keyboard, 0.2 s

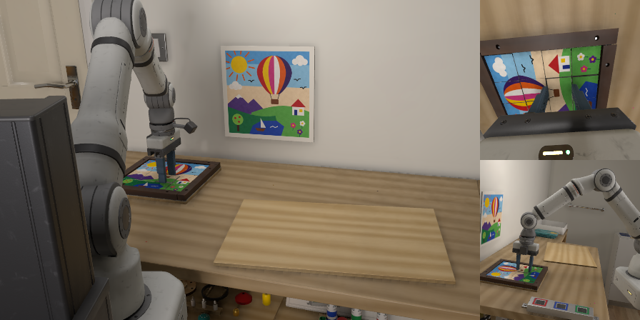R -222 528 1348, 0 100 0, -32 0 -95, 46. Base. Camera 561, -1 34 94, 100 4 0

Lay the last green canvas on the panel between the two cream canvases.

> e1 z12
